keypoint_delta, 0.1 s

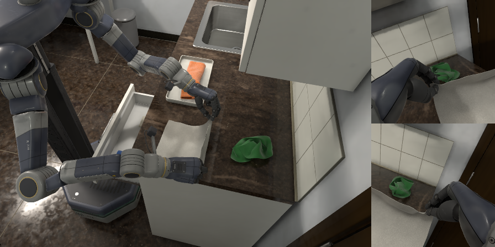R 72 751 406, 47 83 30, 88 -42 -20, 0, tips 16 42 126, 25 51 126, 5 48 126, -10 43 56, -22 42 51. L 121 750 624, 30 83 -47, -89 42 19, 0, tips 16 -44 122, 23 -54 124, 6 -52 123, -10 -43 56, -22 -42 51. Base. Camera 1761, 3 79 62, 100 -3 0

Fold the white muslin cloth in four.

R487502503501501500509496499t502522491i495488495m500490494r500500500l500500500 L488502503505498499505498499t502491496i499506498m500503498r500500500l501501501 B500500500
